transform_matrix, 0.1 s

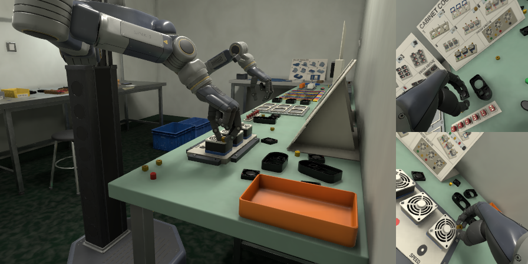R 508 -143 69, 0 0 -100, 98 20 0, 6, tips 14 36 123, 24 57 125, 6 58 125, -10 43 56, -22 42 50. L 452 406 99, 0 0 -100, -100 0 0, 23, tips 15 -28 124, 24 -66 126, 6 -66 126, -10 -40 66, -21 -39 59. Base. Camera 775 -791 267, -45 85 -26, 88 47 0
right matrix: -0.198 0.980 0.000 0.508 0.980 0.198 0.003 -0.143 0.003 0.001 -1.000 0.069; gripper: 0.006; thumb: 0.014 0.036 0.123; index: 0.024 0.057 0.125; middle: 0.006 0.058 0.125; ring: -0.010 0.043 0.056; little: -0.022 0.042 0.050
left matrix: -0.004 -1.000 0.004 0.452 -1.000 0.004 0.004 0.406 -0.004 -0.004 -1.000 0.099; gripper: 0.023; thumb: 0.015 -0.028 0.124; index: 0.024 -0.066 0.126; middle: 0.006 -0.066 0.126; ring: -0.010 -0.040 0.066; little: -0.021 -0.039 0.059
base: 0.000 0.000 0.000

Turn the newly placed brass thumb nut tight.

right matrix: 0.205 0.979 0.004 0.509 0.979 -0.205 0.000 -0.142 0.001 0.004 -1.000 0.070; gripper: 0.000; thumb: 0.017 0.047 0.120; index: 0.023 0.051 0.123; middle: 0.006 0.053 0.122; little: -0.021 0.041 0.051
left matrix: -0.004 -1.000 0.004 0.452 -1.000 0.004 0.005 0.407 -0.005 -0.004 -1.000 0.099; thumb: 0.016 -0.029 0.124; little: -0.021 -0.039 0.060
